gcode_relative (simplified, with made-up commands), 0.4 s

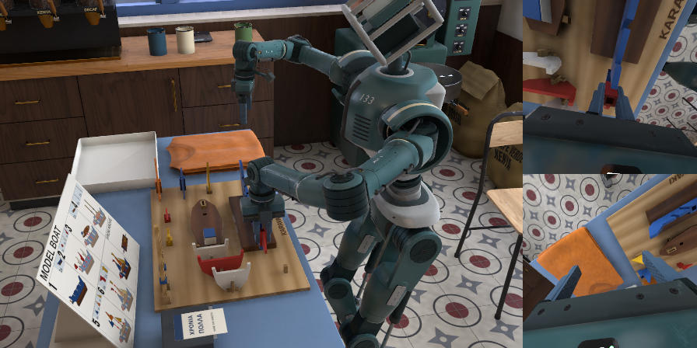R 400 -302 1115, 1 1 -100, 26 97 1, 110. L 420 167 953, 0 0 -100, -100 -4 0, 18. Base. Camera 591 1295 1809, -13 -86 -50, -99 16 -1

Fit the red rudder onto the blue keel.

T2 G91 G1 X0.0 Y0.0 Z-0.4 A0.0 B0.0 C0.0 S34.5
